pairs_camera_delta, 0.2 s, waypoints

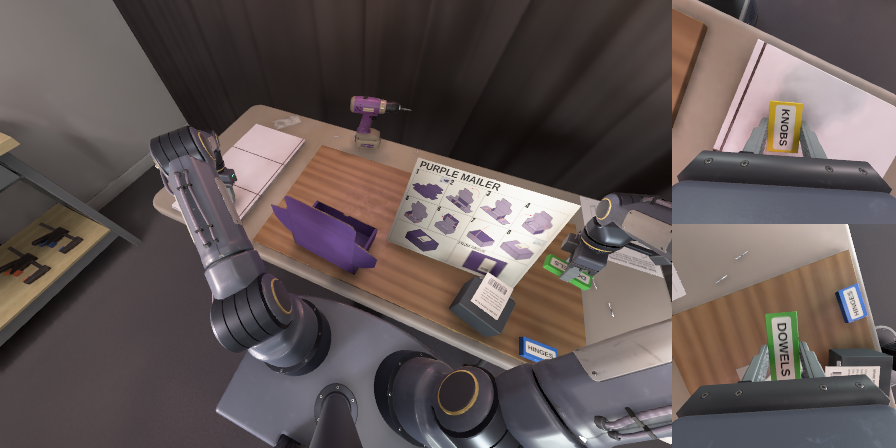R 608 119 616, 21 64 74, -63 67 -40, 42. L -419 -96 896, -3 73 68, -100 -8 5, 42. Base. Camera 761, 0 -53 -85

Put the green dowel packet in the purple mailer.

R: position x=-108 y=-27 z=-10 rotation rx=-0.3 ry=+11.8 rz=+19.5 grip=-1 | L: position x=+0 y=-3 z=-5 rotation rx=+0.2 ry=+0.2 rz=+0.6 grip=-1 | base forward=+0 left=+0 turn_left=+0.0
